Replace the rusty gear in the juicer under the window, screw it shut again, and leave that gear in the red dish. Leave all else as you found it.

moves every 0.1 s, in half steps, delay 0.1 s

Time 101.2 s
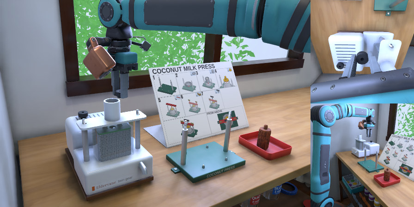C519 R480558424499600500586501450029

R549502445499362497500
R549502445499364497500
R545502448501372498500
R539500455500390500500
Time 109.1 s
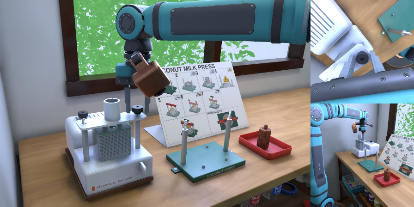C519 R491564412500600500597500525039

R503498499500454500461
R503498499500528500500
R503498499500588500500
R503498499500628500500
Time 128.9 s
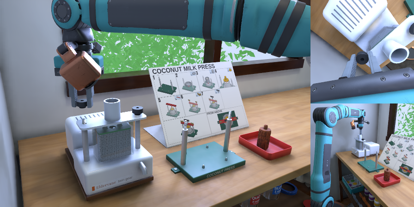C519 R456558403499600500599501514029

R517502445501386498500
R514498462498424499500
R508498482498460499500
R504498493
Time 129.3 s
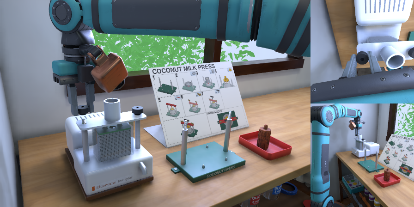C519 R458559394500600500573500568029

hold
hold
hold
hold
R503502499
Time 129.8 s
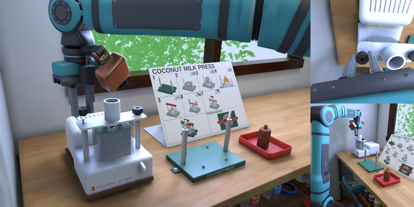C519 R458559394500600500571500570029

R502510501
R502516501
R503518499
R503518499
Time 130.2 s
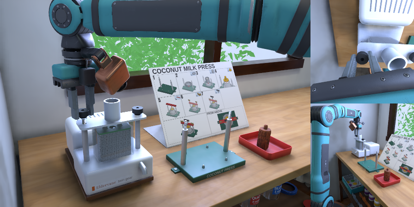C519 R458562394500600500571500570029

R503516499
R503512499
R503504499
hold
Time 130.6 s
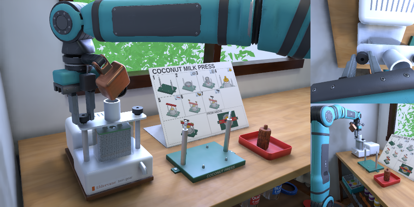C519 R458564394500600500571500570029

hold
R502498501502546501500
R502498501502592501500
R502500501502630501500
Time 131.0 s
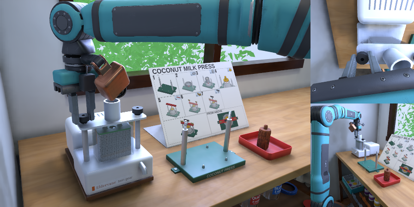C519 R458564394500600500583500555029

R502500501501642503500
R504500500501646503500
R504500500501646503500
R504500500502646501500
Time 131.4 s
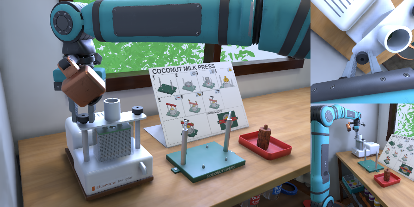C519 R458564394500600500597500477029

R504500500502646501500
R504500500502648501500
R504500500501648503500
R504500500501646503500
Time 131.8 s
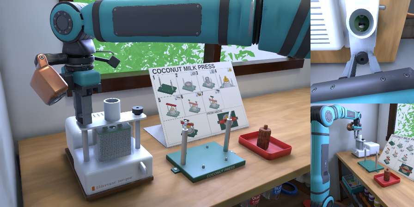C519 R458564394500600500548500412029

R503500499502646501500
R503500499502646501500
R504500497502646501500
R504500497502646501500
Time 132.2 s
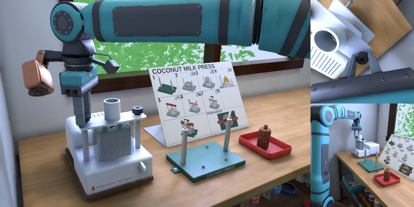C519 R458564394500600500468500405029

R503500499502646501500
R503500499502646501500
R503500499500646500500
R503500499500648500500
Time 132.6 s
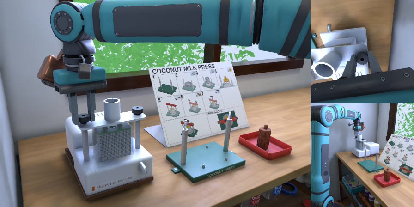C519 R458564394500600500408500460029

R503500499500648500500
R503500499502648501500
R503500499500646500500
R503500499500646500500
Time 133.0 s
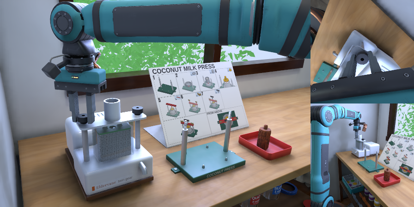C519 R458564394500600500409500542029

R503500499500646500500
R503500499500646500500
R503500499500638500500
R503500499500600500500
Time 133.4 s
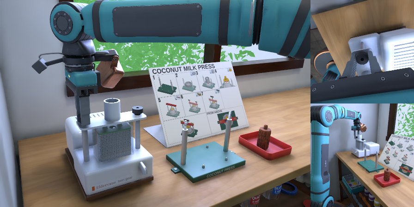C519 R458564394500600500469500595029

hold
R503500499500520500500
hold
hold
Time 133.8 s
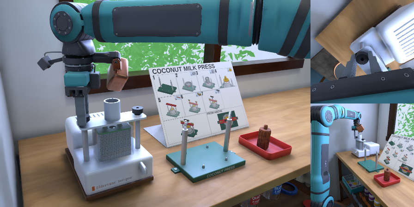C519 R458564394500600500492500600029

hold
R503498499500454500510
R503496499500408500500
R504494500500368500500
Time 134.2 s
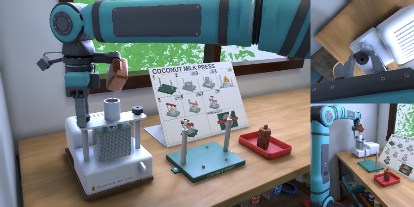C519 R458565394500600500473500596039

R504494500502358501500
R504496500502354501500
R503496499502354501500
R504498497500354500500
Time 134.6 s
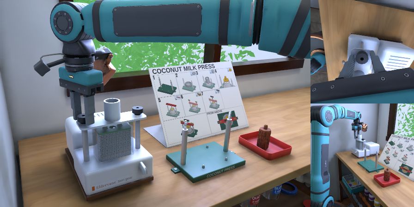C519 R458564394500600500411500546039

R503498499500356500500
R503498499500356500500
R503496499500356500500
R503496499500354500500
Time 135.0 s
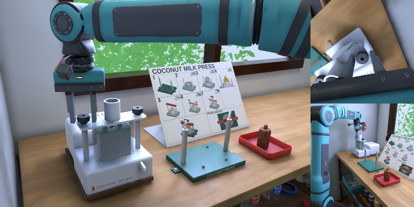C519 R458564394500600500406500465039

R503496499500354500500
R503498499500354500500
R503498499500356500500
R503498499500356500500
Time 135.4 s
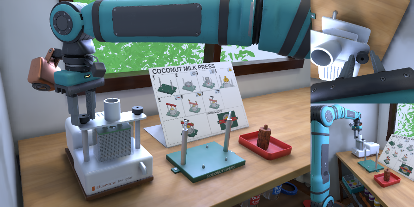C519 R458564394500600500473500404039

R503496499500356500500
R503496499500354500500
R503496499500354500500
R503498499500354500500
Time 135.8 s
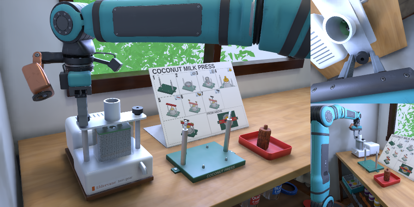C519 R458564394500600501544501410039

R503498499500356500500
R503498499500356500500
R503496499501356498500
R503496499501356498500
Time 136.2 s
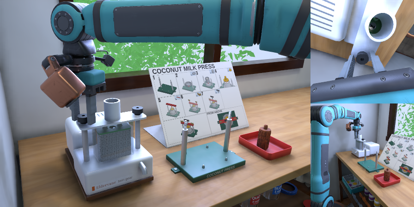C519 R458564394499600500598501482039

R503496499501354498500
R503498499501354498500
R503498499500362500500
R503498499500402500500
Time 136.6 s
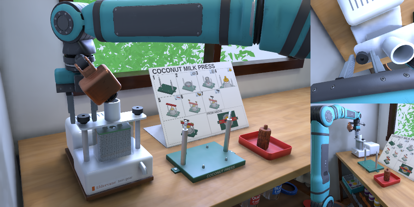C519 R458564394500600500585500552039

R503496499500454500460
R503496499500528500500
R503496499500588500500
R503496499500628500500
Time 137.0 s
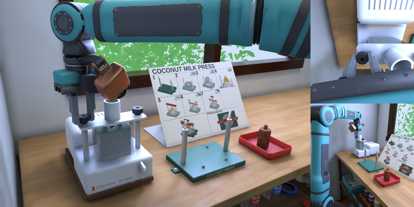C519 R458564394499600500583501555029

R503496499500642500500
R503496499500646500500
R503496499500646500500
R503496499499646502500
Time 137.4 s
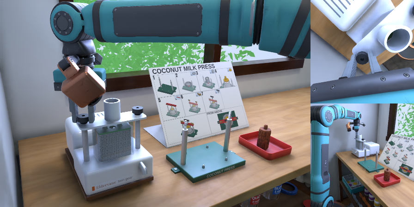C519 R458564394500600500597500476029

R503496499499644502500
R503498499499644502500
R503498499499644502500
R503498499499646502500
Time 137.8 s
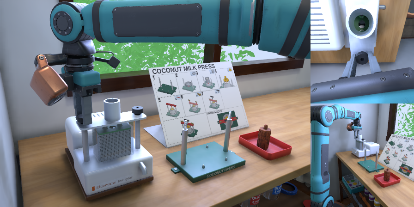C519 R458564394500600500548500412029

R503498499499646502500
R503498499499646502500
R503498499501644503500
R503498499501644503500
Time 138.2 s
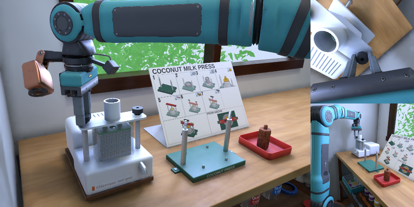C519 R458564394500600500467500406029

R503498499501646503500
R503498499499646502500
R503498499499646502500
R502498501499644502500
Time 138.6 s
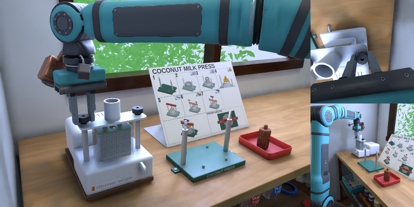C519 R458564394500600500408500461029

R502498501500644500500
R502498501500644500500
R503498499502646501500
R503498499502646501500
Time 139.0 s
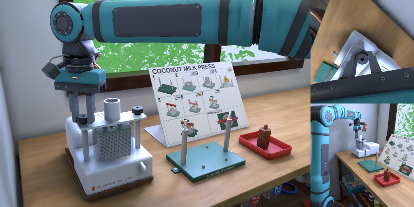C519 R458564394500600500409500542029

R503498499502646501500
R503498499500646500500
R504498500502638501500
R504498500502598501500
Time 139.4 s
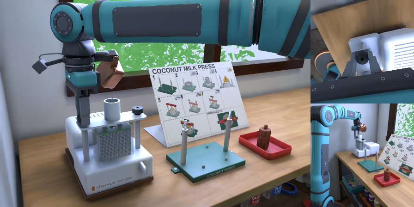C519 R458565394500600500470500595029

R504498500502554501500
hold
hold
hold
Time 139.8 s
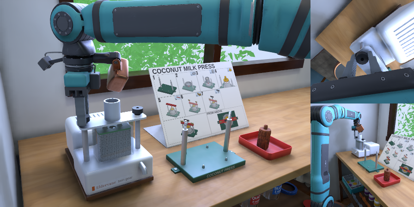C519 R458565394500600500493500600029

hold
R503496499500452500510
R503496499500406500500
R503496499500366500500
R503498499502356501500
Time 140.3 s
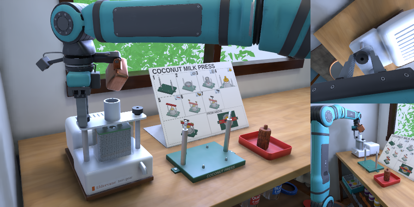C519 R458564394500600500464500593039

R503498499502356501500
R503498499502356501500
R503498499502356501500
R503498499500354500500
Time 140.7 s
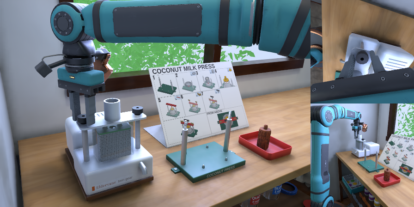C519 R458565394500600500404500527039

R503496499500354500500
R503496499500354500500
R503496499500356500500
R503496499500356500500
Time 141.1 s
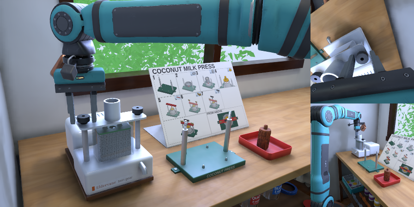C519 R458565394500600500411500455039

R503498499500356500500
R503498499500354500500
R503498499500354500500
R503496499500354500500
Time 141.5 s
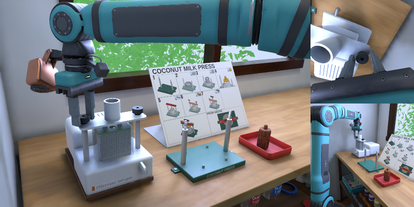C519 R458565394500600500473500404039

R503496499500356500500
R503496499500356500500
R503498499500356500500
R503498499500354500500
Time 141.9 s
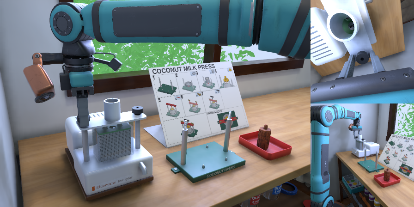C519 R458564394500600500562500421039

R503498499500354500500
R503496499500354500500
R503496499501356498500
R503496499501356498500
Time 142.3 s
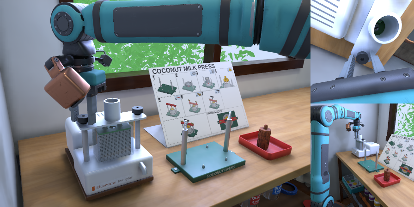C519 R458565394499600500599501483039

R503498499501356498500
R503498499500362500500
R503498499500402500500
R503496499500454500461
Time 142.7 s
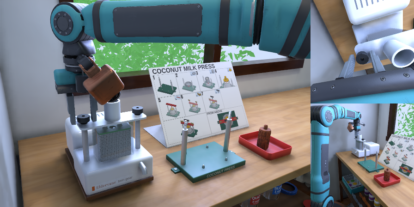C519 R458565394499600500576501565039

R503496499500528500500
R503498499500588500500
R503498499500628500500
R503498499500642500500
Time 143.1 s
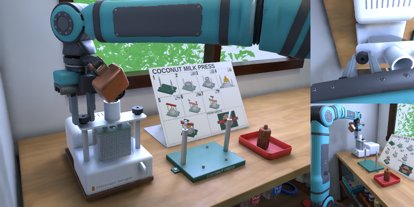C519 R458565394500600500588500547029

R503498499500644500500
R503498499500646500500
R503498499500646500500
R503498499499646502500
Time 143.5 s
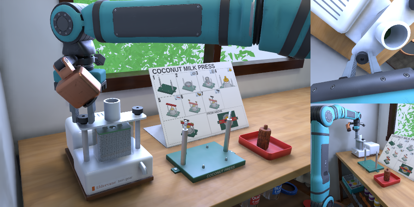C519 R458565394500600500594500466029

R503498499499644502500
R503498499499644502500
R503498499499644502500
R503498499499646502500
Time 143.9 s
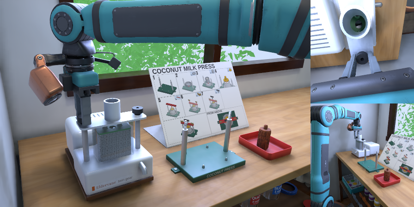C519 R458565394500600500539500408029

R503498499501646503500
R503498499501646503500
R503498499502644501500
R503498499500644500500
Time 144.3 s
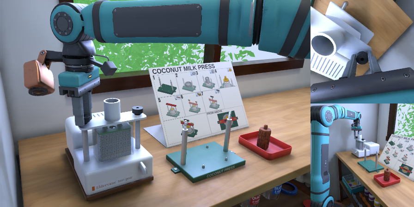C519 R458565394500600500457500410029

R503498499500644500500
R503498499500646500500
R503498499500646500500
R503498499500646500500
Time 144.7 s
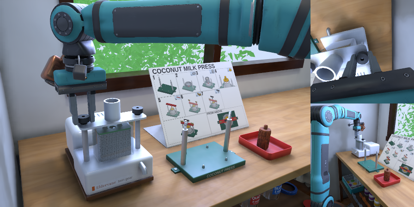C519 R458565394500600500404500471029

R503498499500646500500
R503498499502646501500
R503498499501644503500
R503498499501644503500
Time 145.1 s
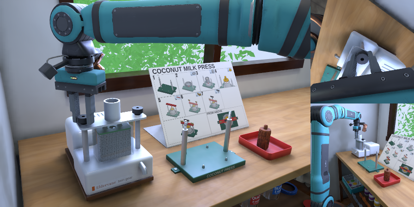C519 R458565394500600500414500551029

R503498499501644503500
R503498499500638500500
R504498500500600500500
hold
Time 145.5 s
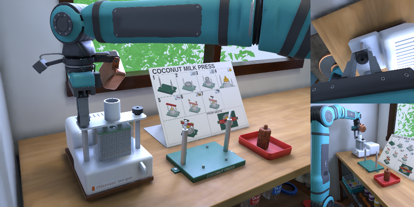C519 R458565394500600500478500598029

hold
hold
hold
R503498499502456501510
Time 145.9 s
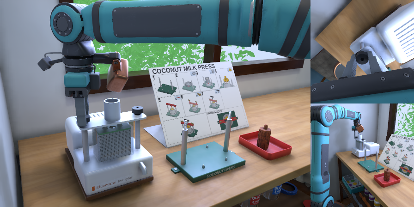C519 R458565394500600500493500600029

R503498499502410501500
R503498499500372500500
R503496499500360500500
R503496499500360500500
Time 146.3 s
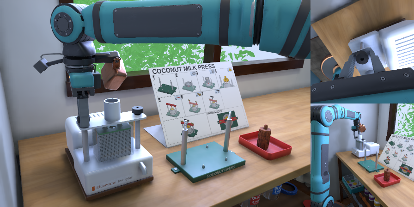C519 R458565394500600500447500585039

R503496499502360501500
R503496499502360501500
R503498499500360500500
R503498499500360500500
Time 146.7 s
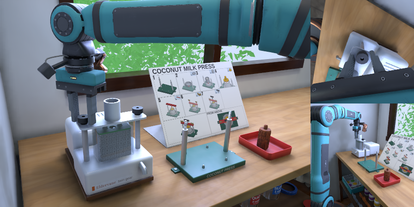C519 R458565394500600500402500520039

R503498499500360500500
R503498499500360500500
R503496499500360500500
R503496499500360500500
